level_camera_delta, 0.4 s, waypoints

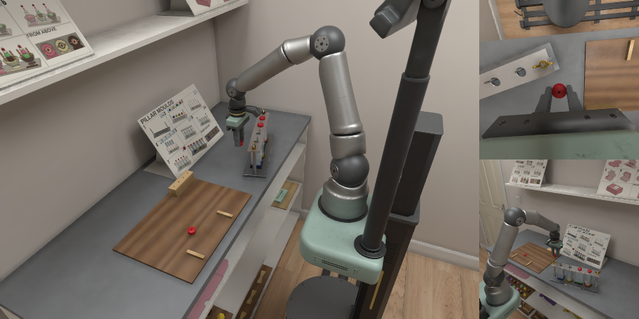R -34 673 1107, 0 100 -1, -43 0 -90, 28. Camera 1671, -3 57 82, 100 5 0

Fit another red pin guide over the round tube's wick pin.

R570465630500500500472
